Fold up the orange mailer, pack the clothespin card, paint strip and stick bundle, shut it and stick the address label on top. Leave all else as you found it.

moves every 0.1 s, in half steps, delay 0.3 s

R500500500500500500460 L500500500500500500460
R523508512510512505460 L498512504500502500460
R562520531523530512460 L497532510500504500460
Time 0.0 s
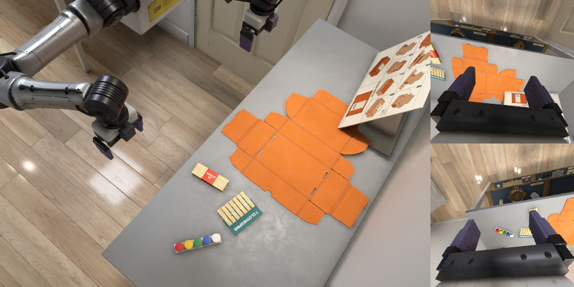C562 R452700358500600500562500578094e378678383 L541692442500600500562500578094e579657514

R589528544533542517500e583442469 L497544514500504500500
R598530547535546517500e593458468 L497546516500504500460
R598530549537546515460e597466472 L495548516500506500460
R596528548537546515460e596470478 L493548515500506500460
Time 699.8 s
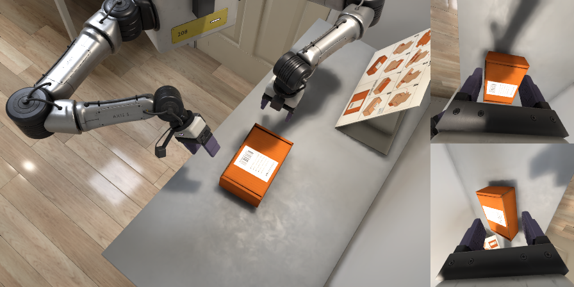C562 R507722362555577467435564540070e400688368 L559717395500600500585500448070e615667454

hold
hold
hold
hold
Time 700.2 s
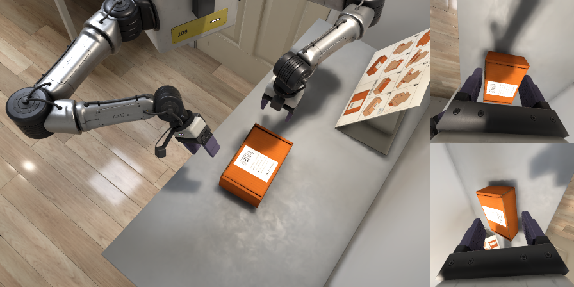C562 R507722362555577467435564540070e400688368 L559717395500600500585500448070e615667454

done
